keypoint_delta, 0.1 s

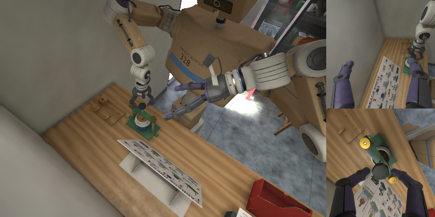R -53 674 506, 0 100 0, 96 0 29, 50, tips 0 -33 146, 0 33 146. L 64 343 281, -81 58 6, 26 26 93, 126, tips 0 75 146, 0 -74 147. Base. Camera 902, 7 81 59, 100 -9 0

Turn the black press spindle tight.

R500500500514501468486501531t500499500i500501500 L500500500500500500500500500 B500500500
